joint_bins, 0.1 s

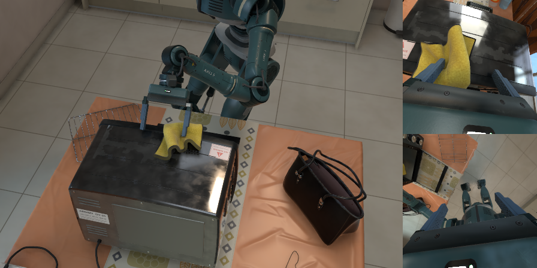R joints 154 0 -110 52 -28 115 -125, 352 1 1375, 0 0 -100, 0 -100 0, 110. L joints 54 46 -24 96 18 -103 51, 572 464 1079, 50 53 -69, 72 -70 -1, 110. Torso joints 389. Camera 980 1274 2041, -37 -56 -74, -84 54 2

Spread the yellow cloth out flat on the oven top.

128 128 128 128 128 128 128 255 128 128 128 128 128 128 128 255 128
